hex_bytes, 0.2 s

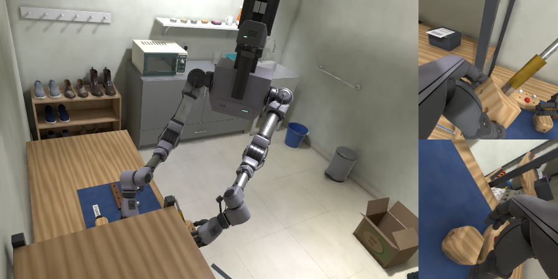R -186 1107 887, -30 93 -22, 60 0 -80, 76, tips 15 2 125, 25 92 126, 5 92 126, -11 40 66, -27 37 59. L 84 947 770, -67 67 33, 45 1 89, 73, tips 14 -5 124, 25 -92 128, 5 -93 126, -15 -91 121, -31 -61 109. Base. Camera 1200, 10 54 84, 98 -18 0

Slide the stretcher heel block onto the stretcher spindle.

8A180F95480080080035F80080080080080080080080080080080080080080080080080080080080080065E800800800800800800800800800800800800800800800800800800
